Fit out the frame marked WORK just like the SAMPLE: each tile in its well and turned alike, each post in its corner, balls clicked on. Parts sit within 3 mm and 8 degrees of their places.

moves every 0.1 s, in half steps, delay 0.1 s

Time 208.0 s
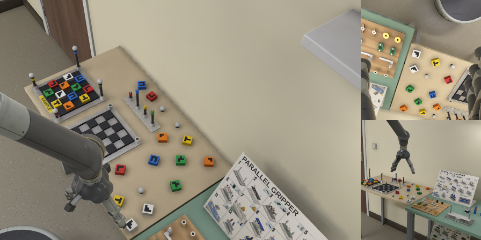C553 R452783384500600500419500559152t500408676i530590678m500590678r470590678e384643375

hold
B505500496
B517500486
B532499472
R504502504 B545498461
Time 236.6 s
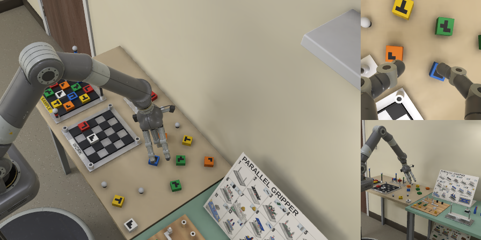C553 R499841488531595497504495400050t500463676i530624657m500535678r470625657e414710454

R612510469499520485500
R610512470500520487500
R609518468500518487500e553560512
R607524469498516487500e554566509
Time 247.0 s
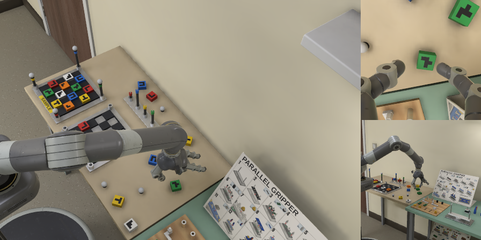C553 R510848447503600504594496534049t500463676i530624657m500535678r470623659e437728395

R513532496496510497500
R500518500
R498508501499500498500
hold
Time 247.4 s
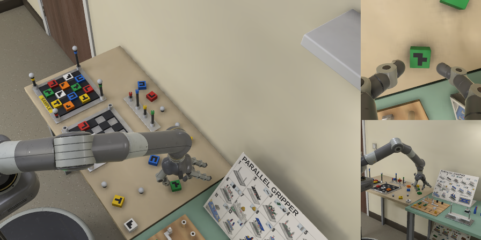C553 R513854445504600502596496526049t500463676i530624657m500535678r470623659e441733398

hold
hold
hold
R501512502
R501524502
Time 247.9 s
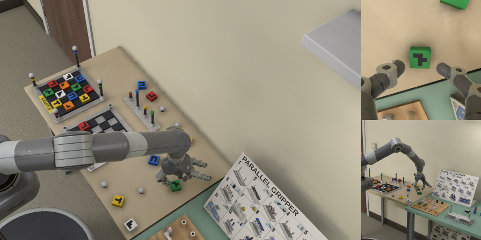C553 R513854446504600501596495526049t500463676i530624657m500535678r470623659e440732398

R501532502
R501530502t500504500m500495500r500502498
R500522500t500512500m500488500
R500512500t500505500m500496499
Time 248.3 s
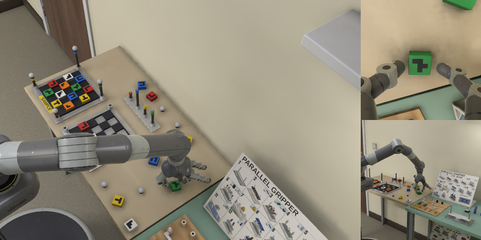C553 R513860446504600501596496527048t500463676i530624657m500535678r470623659e443736399

R500506500i500499501m500496499r500500499
Rt500501500i500497502m500497499r500499501
Rt500502499i500496503m500495499r500499501
hold
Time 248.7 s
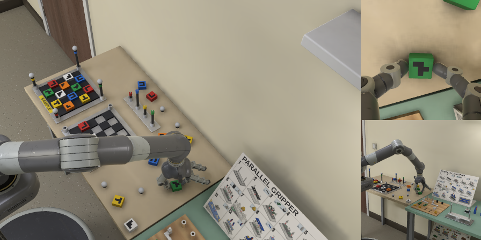C553 R514862446504600501596495527037t500468676i530623658m500529678r470620661e443737399

Ri500495504m500497500
Rr500499500
hold
R500498500i500498502
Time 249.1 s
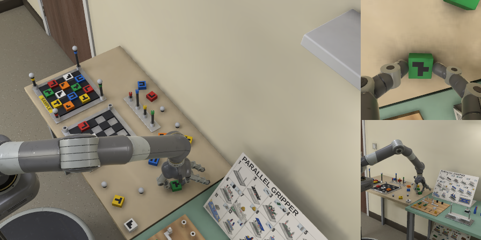C553 R514862446504600501596495527036t500469675i530618663m500528678r470620661e443737399

R500486500t500502500r500497502
R495472503500502500500
R478456518500510500500
R458448537500520500500i500501499e474454515
